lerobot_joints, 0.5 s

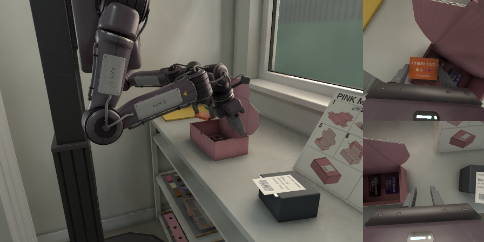R joints -21 7 -3 129 -16 -82 23, 417 -201 152, 43 -1 -90, 0 -100 1, 35. L joints 10 23 -49 111 23 -96 55, 433 101 116, 30 16 -94, 47 -88 0, 74. Torso joints 821. Base. Camera -40 -933 477, 31 89 -32, 94 -34 -3
{"right_j1.pos": -20.8, "right_j2.pos": 6.9, "right_j3.pos": -3.1, "right_j4.pos": 128.6, "right_j5.pos": -15.8, "right_j6.pos": -81.8, "right_j7.pos": 22.7, "right_grip.pos": 32, "left_j1.pos": 9.6, "left_j2.pos": 22.8, "left_j3.pos": -49.3, "left_j4.pos": 111.0, "left_j5.pos": 23.3, "left_j6.pos": -96.0, "left_j7.pos": 55.0, "left_grip.pos": 67, "t1.pos": 821.2, "forward.pos": 0.0, "left.pos": 0.0, "turn_left.pos": 0.0}

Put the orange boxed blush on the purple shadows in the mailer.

{"right_j1.pos": -20.8, "right_j2.pos": 6.9, "right_j3.pos": -3.1, "right_j4.pos": 128.6, "right_j5.pos": -15.8, "right_j6.pos": -81.8, "right_j7.pos": 22.7, "right_grip.pos": 32, "left_j1.pos": 15.7, "left_j2.pos": 10.1, "left_j3.pos": -56.0, "left_j4.pos": 100.9, "left_j5.pos": 15.2, "left_j6.pos": -92.1, "left_j7.pos": 47.6, "left_grip.pos": 64, "t1.pos": 821.2, "forward.pos": 0.0, "left.pos": 0.0, "turn_left.pos": 0.0}
